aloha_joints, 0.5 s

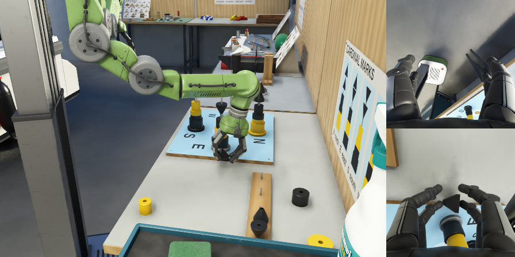R joints 0 0 42 45 142 123 -32, 468 -179 45, -21 8 -97, -96 18 23, 28, tips 19 -22 147, 18 22 147, -18 24 148, -18 -24 147. L joints 81 -11 78 48 116 152 -132, 145 622 257, 0 0 -100, 97 23 0, 126, tips 18 74 147, 18 -74 147, -18 -74 147, -18 74 147. Torso joints 807. Base. Camera 158 -1181 598, 18 90 -40, 98 -20 -1
[1.422, -0.199, 1.368, 0.830, 2.032, 2.658, -2.301, 1.00, 0.018, 0.074, 0.147, 0.018, -0.074, 0.147, -0.018, -0.074, 0.147, -0.018, 0.074, 0.147, 0.003, 0.000, 0.725, 0.790, 2.475, 2.147, -0.553, 0.22, 0.019, -0.022, 0.147, 0.018, 0.022, 0.147, -0.018, 0.024, 0.148, -0.018, -0.024, 0.147, 0.807, 0.000, 0.000, 0.000]

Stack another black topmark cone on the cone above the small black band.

[1.422, -0.198, 1.367, 0.830, 2.033, 2.657, -2.300, 1.00, 0.018, 0.074, 0.147, 0.018, -0.074, 0.147, -0.018, -0.074, 0.147, -0.018, 0.074, 0.147, 0.206, -0.051, 0.740, 0.838, 2.444, 2.170, -0.476, 0.22, 0.019, -0.022, 0.147, 0.018, 0.022, 0.147, -0.018, 0.017, 0.146, -0.018, -0.017, 0.145, 0.807, 0.000, 0.000, 0.000]
